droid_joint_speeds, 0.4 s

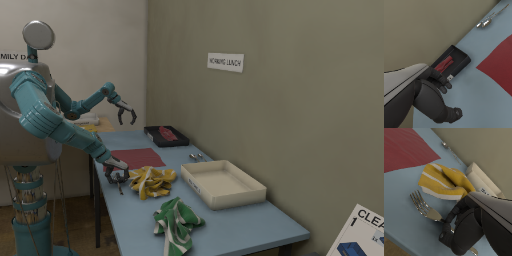R joints 54 79 -91 128 13 -49 81, 372 -326 2, 0 0 -100, 100 0 0, 0, tips 18 37 105, 19 53 107, 6 43 68. L joints 36 32 -24 118 26 -96 34, 504 231 134, 0 0 -100, -100 0 0, 46, tips 15 -16 124, 21 -78 126, 4 -77 125. Torso joints 344. Base. Camera 197 -1504 551, 38 89 -24, 93 -37 5

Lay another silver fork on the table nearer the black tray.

[0.05, 0.06, 0.04, 0.09, 0.11, -0.04, -0.07, 1.00, 0.000, 0.000, 0.000, 0.000, 0.000, 0.000, 0.000, 0.001, -0.002, 0.00, 0.00, 0.00, 0.00, 0.00, 0.00, 0.00, 0.52, 0.000, 0.000, 0.000, 0.000, 0.000, 0.000, 0.000, 0.000, 0.000, 0.000, 0.000, 0.000, 0.000]
